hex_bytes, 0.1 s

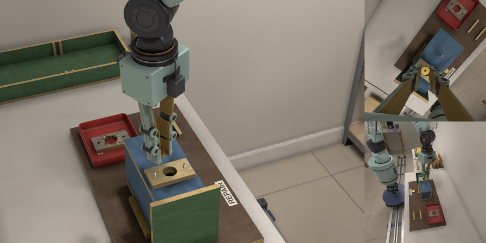R -51 852 987, 1 100 2, 62 -2 79, 24. Camera 1094, 0 62 78, 100 0 0

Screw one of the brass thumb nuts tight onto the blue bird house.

8017C78457FD7FC74AF1A
